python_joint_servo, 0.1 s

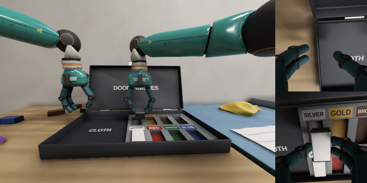R joints 106 22 -65 66 -97 97 -33, 539 53 73, -2 -1 -100, 16 -99 0, 31, tips 0 -24 145, 12 25 146, -12 24 147. L joints 103 82 -80 108 -88 77 -35, 508 285 79, 11 0 -99, 7 -100 1, 47, tips 0 32 146, 12 -31 147, -12 -32 147. Torso joints 419. Base. Camera 193 13 191, 98 14 -14, 14 -99 0
right.servo_j([1.850, 0.380, -1.129, 1.160, -1.701, 1.690, -0.583])
right.gripper.move(0.031)
right.move_thumb(0.000, -0.024, 0.145)
right.move_index(0.012, 0.025, 0.146)
right.move_middle(-0.012, 0.024, 0.147)
left.servo_j([1.789, 1.423, -1.404, 1.892, -1.527, 1.340, -0.619])
left.gripper.move(0.047)
left.move_thumb(0.000, 0.032, 0.146)
left.move_index(0.012, -0.031, 0.147)
left.move_middle(-0.012, -0.032, 0.147)
torso.move(0.419)
base.move(0.000, 0.000, 0.000)

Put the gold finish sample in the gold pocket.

right.servo_j([1.844, 0.358, -1.140, 1.123, -1.723, 1.656, -0.607])
right.gripper.move(0.016)
right.move_thumb(0.000, -0.015, 0.143)
right.move_index(0.012, 0.017, 0.144)
right.move_middle(-0.012, 0.017, 0.145)
left.servo_j([1.737, 1.524, -1.389, 1.815, -1.498, 1.324, -0.829])
left.move_middle(-0.012, -0.031, 0.146)
